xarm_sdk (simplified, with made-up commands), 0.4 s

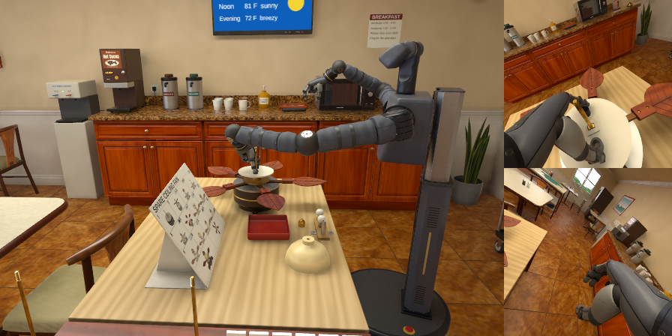R 520 -371 1178, 17 0 -98, 98 0 17, 44, tips 15 17 124, 24 76 126, 6 77 126, -10 41 66, -22 39 60. L 633 207 944, -32 -10 -94, -29 96 0, 89, tips 15 4 124, 23 -100 126, 6 -100 126, -10 -43 56, -22 -42 51. Base. Camera 90 1589 1437, 36 -88 -32, -93 -37 -1
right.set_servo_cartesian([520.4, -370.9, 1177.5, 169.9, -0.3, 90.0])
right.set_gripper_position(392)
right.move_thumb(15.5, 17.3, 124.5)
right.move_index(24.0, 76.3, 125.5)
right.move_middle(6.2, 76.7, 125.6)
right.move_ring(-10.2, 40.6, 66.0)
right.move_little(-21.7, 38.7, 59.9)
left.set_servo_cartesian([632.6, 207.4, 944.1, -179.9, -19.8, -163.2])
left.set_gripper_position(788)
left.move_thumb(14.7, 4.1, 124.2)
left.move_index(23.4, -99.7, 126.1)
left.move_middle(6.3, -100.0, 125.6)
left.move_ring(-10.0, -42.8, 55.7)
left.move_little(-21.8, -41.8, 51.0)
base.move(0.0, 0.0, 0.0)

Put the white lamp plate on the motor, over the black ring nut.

right.set_servo_cartesian([520.3, -370.8, 1177.6, 169.9, -0.3, 90.0])
right.move_thumb(16.2, 17.1, 124.7)
right.move_index(24.0, 75.6, 125.8)
right.move_middle(6.2, 76.1, 126.0)
right.move_ring(-10.2, 40.7, 65.4)
right.move_little(-21.5, 38.7, 59.9)
left.set_servo_cartesian([631.7, 206.8, 965.2, -180.0, -19.8, -163.5])
left.set_gripper_position(850)
left.move_thumb(14.7, 10.4, 123.5)
left.move_index(23.5, -102.9, 125.0)
left.move_middle(6.0, -105.3, 125.6)
left.move_ring(-10.0, -42.4, 56.5)
left.move_little(-21.2, -40.9, 51.8)
